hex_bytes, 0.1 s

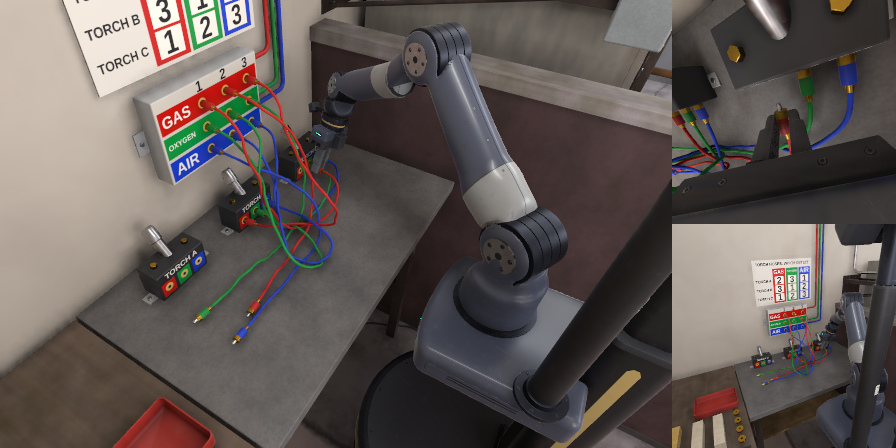R -31 695 955, -30 93 -20, 50 33 80, 15. Base. Camera 748, 2 69 73, 100 -3 0

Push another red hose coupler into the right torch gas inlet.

8217F98658027F57F9FFF800800800
